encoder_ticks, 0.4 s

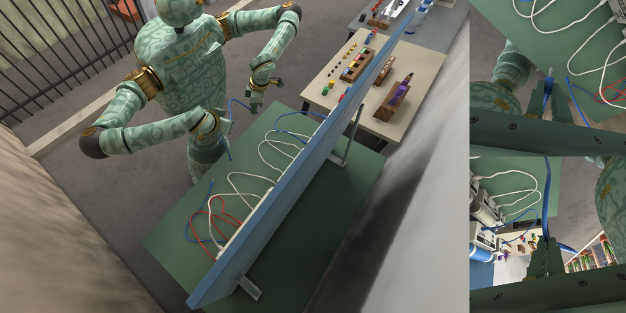R joints 117 59 -102 115 156 -72 149, 384 -134 1226, -9 68 -73, -99 -14 0, 5. L joints 113 19 -99 103 142 -95 144, 387 19 1160, -9 -9 -99, 57 -82 2, 13. Torso joints 414. Base. Camera 767 -500 1859, -36 36 -86, 77 64 -6
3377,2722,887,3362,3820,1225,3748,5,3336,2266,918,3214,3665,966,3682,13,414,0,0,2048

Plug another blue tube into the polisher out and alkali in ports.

3312,2783,912,3400,3816,1347,3683,0,3443,2221,955,3188,3670,836,3558,0,414,0,0,2048
